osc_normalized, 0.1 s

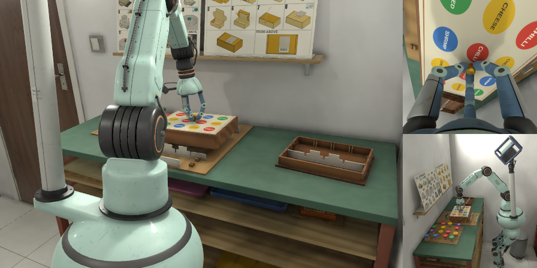R 486 136 117, -1 -12 -99, 100 -9 0, 13, tips 0 -13 146, 14 8 146, -13 7 146. Base. Camera -569 -458 535, 82 44 -37, 45 -89 -5

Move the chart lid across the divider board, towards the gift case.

[0.013, -0.040, 0.052, 0.000, 0.000, 0.000, 0.99, 0.000, 0.000, 0.000, 0.000, 0.000, 0.000, 0.000, 0.000, 0.000, 0.000, 0.000, 0.000]
